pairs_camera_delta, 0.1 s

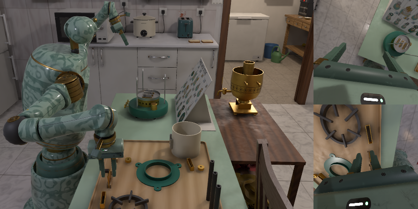R -163 230 972, 1 91 42, -100 4 -6, 26. L -188 -385 1742, 41 80 44, 18 40 -90, 110. Base. Camera 705, 1 -91 -41

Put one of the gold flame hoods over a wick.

R: position x=-16 y=+37 z=-18 rotation rx=-0.9 ry=-0.3 rz=+0.6 | L: position x=+0 y=+0 z=+0
